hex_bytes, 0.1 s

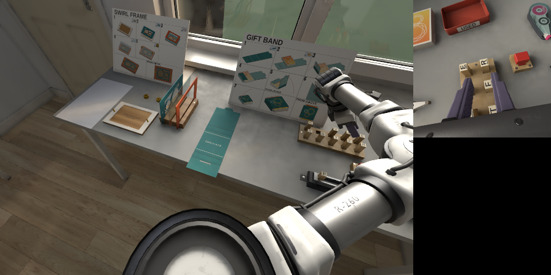R 517 510 424, 65 71 -27, -37 -2 -93, 28. Base. Camera 616, 0 79 61, 100 0 0

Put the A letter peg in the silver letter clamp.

7FE77783B800800800BF6800800800
